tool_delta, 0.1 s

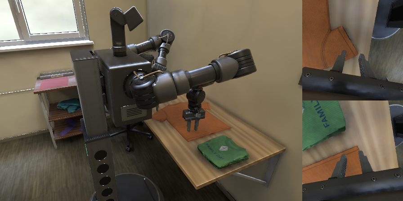R 223 629 878, 0 100 -1, -97 0 -24, 32. L 12 650 1134, 0 100 -1, -97 0 -24, 34. Base. Camera 723, -1 45 89, 100 1 0

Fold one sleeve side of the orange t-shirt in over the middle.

R488507529500500487500 L488509516500499487500 B500500500
